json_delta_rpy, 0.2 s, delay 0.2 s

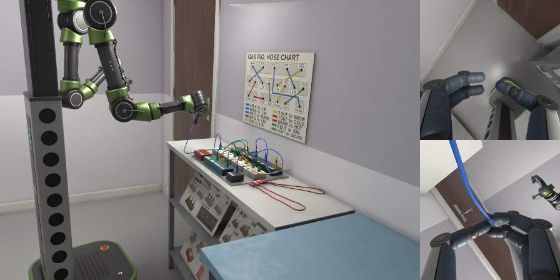R 583 -97 1064, 13 97 -20, -87 21 45, 0, tips 0 -7 128, 12 12 132, -12 2 127. L 358 341 1058, 11 33 -94, 48 -84 -24, 16, tips 0 17 130, 12 -16 131, -12 -16 130. Base. Camera -299 -1572 1334, 54 80 -24, 83 -55 3

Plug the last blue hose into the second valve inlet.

{"right": {"position": {"x": 1.4, "y": -20.9, "z": 28.4}, "rotation": {"roll": 6.1, "pitch": -1.7, "yaw": -1.4}, "thumb": {"thumb_x": 0.0, "thumb_y": -3.4, "thumb_z": 2.5}, "index": {"index_x": 0.0, "index_y": 2.9, "index_z": 1.6}, "middle": {"middle_x": 0.0, "middle_y": 2.7, "middle_z": 1.3}}}
